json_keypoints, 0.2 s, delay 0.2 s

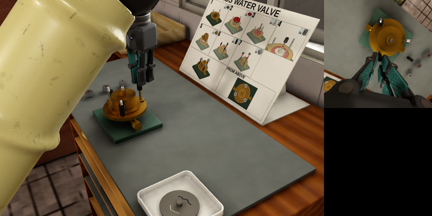R 750 -22 1011, 1 1 -100, 7 100 1, 12. Camera 197 -589 1405, 63 57 -53, 65 -76 -5
{"arm": {"points": [749.1, -22.8, 1131.2, 748.7, -38.0, 1011.1, 750.9, -6.1, 1011.3]}}

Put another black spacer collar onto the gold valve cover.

{"arm": {"points": [749.8, -22.9, 1101.5, 749.7, -32.1, 981.4, 751.1, -12.1, 981.5]}}
